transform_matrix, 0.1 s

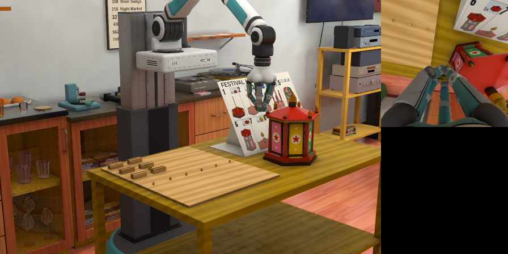R 690 -82 219, -1 0 -100, 66 75 0, 4, tips 0 -10 149, 7 -2 151, 6 9 152, -5 8 151, -9 -3 150. Base. Camera 1928 -1527 605, -73 65 -24, 67 75 0
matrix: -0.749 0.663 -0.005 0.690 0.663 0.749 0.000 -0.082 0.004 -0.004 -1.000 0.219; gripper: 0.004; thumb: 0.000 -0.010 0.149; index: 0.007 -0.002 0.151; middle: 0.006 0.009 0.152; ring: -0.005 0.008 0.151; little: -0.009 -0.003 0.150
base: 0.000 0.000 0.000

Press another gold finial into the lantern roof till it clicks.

matrix: -0.704 0.710 0.006 0.726 0.710 0.704 -0.001 -0.055 -0.005 0.004 -1.000 0.225; gripper: 0.031; thumb: 0.000 0.016 0.131; index: -0.029 0.009 0.125; middle: -0.018 -0.025 0.124; ring: 0.015 -0.021 0.123; little: 0.022 0.007 0.122
